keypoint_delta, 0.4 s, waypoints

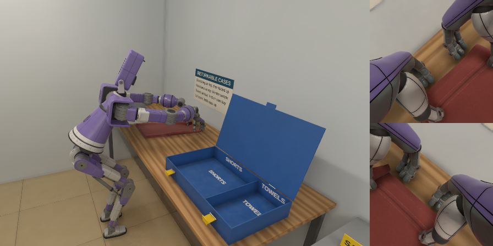R 153 772 1822, -7 100 6, 75 2 66, 52, tips 15 13 124, 21 81 125, 4 81 125, -12 81 122. L 108 772 1918, 1 100 -9, -98 0 -17, 52, tips 15 -14 124, 21 -80 125, 4 -81 125, -13 -81 122. Base. Camera 789, 2 37 93, 100 -6 0

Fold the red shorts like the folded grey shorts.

R501505500503500504490502493t500505500i500496500m500497500r500494500 L500505502506499498489501495t500495500i500504500m500503500r500505500 B500500500
